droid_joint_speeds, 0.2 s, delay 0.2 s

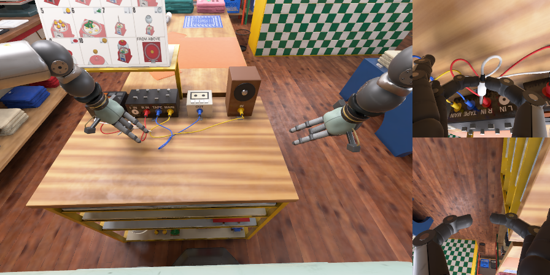R joints 135 70 -132 120 -76 -5 45, 503 -416 101, 31 -12 -94, 1 99 -12, 25, tips 0 -22 128, 23 102 129, 0 20 131, -23 102 129. L joints 115 53 -120 100 -63 11 17, 585 296 66, 18 -16 -97, 51 86 -4, 6, tips 0 14 128, 23 -78 145, 0 -9 131, -23 -79 145. Torso joints 620. Base. Camera 131 -2 542, 64 -1 -77, -2 -100 0

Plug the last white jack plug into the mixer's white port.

[0.00, 0.00, 0.00, 0.01, 0.00, 0.00, 0.00, 0.80, 0.000, 0.000, 0.000, 0.000, 0.000, 0.000, 0.000, 0.000, 0.000, 0.000, 0.000, 0.000, -0.29, -0.12, 0.14, -0.49, 0.09, 0.31, 0.48, 1.00, 0.000, 0.000, 0.000, 0.000, 0.000, 0.000, 0.000, 0.000, 0.000, 0.000, 0.000, 0.000, 0.001, 0.000, 0.000, 0.00]
